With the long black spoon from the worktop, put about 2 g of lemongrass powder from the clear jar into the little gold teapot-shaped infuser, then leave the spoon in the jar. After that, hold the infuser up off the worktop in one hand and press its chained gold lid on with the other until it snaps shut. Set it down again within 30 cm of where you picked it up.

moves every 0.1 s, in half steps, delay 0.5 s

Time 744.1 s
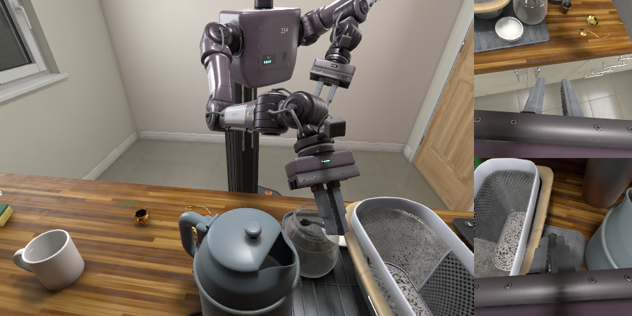C533 R542581316516570430403499476010e491572427 L557567414462576447411485542022e625492511

R439458506508508503500
R421464516506510501500
R412472523506512501500
R408478529506512501500
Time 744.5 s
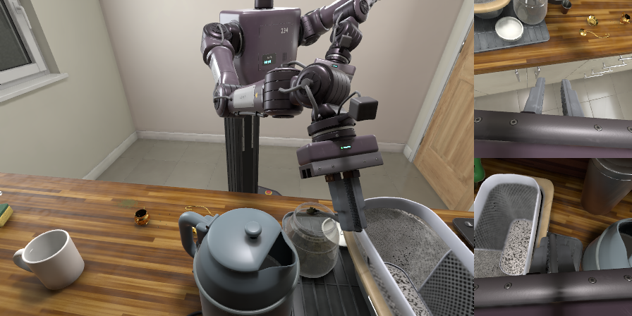C533 R542569310515576437403500477010e497557421 L557567413462576447411485542022e625492511

R407482535506512503500
R405488536504514502500
R404494538502514502500
R405500536502514500500
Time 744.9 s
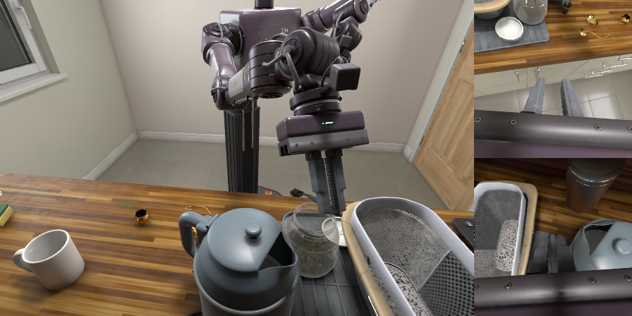C533 R527560311510580441401500483010e493557420 L557567414462576447411485542022e625492511

R405506534500514500500
R405512532500514502500
R407518531498516502500
R410522527498516502500
